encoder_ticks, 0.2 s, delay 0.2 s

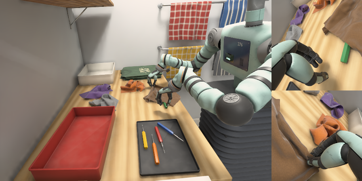R joints 11 40 -3 122 57 -95 58, 457 -307 805, 0 5 -100, 100 -5 -1, 0, tips 14 32 106, 18 44 106, 6 44 106. L joints 65 40 -68 117 59 -84 80, 444 3 834, 0 0 -100, -81 58 0, 21, tips 13 -22 104, 18 -56 105, 4 -56 105. Torso joints 211. Base. Camera 619 715 1258, -4 -90 -43, -100 6 -5
2173,2506,2012,3434,2701,970,2705,0,14,32,106,18,44,106,6,44,106,2791,2498,1275,3383,2721,1097,2963,21,13,-22,104,18,-56,105,4,-56,105,211,0,0,2048

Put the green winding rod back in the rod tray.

2172,2506,2012,3434,2701,970,2704,0,17,67,87,15,20,94,4,32,99,2787,2382,1265,3364,2724,844,3280,20,13,-23,104,18,-55,105,4,-55,105,211,0,0,2048
